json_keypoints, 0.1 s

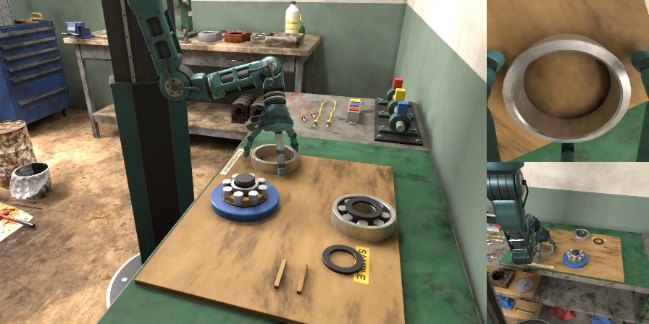R 257 304 33, 0 0 -100, -99 16 0, 148, tips 0 -85 152, 73 42 152, -73 42 152. Base. Camera 1130 -70 502, -85 27 -46, 31 95 -1
{"arm": {"points": [256.7, 304.2, 152.9, 339.5, 290.2, 32.9, 174.0, 317.9, 32.9], "thumb": [0.0, -84.7, 152.3], "index": [73.2, 42.2, 152.0], "middle": [-73.2, 42.3, 152.3]}, "base": [0.0, 0.0, 0.000]}

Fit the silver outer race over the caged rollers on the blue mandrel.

{"arm": {"points": [256.7, 304.3, 153.1, 336.5, 290.8, 33.1, 176.9, 317.4, 33.1], "thumb": [0.0, -78.7, 152.3], "index": [68.2, 39.2, 152.0], "middle": [-68.2, 39.3, 152.3]}, "base": [-0.3, 0.0, 0.000]}
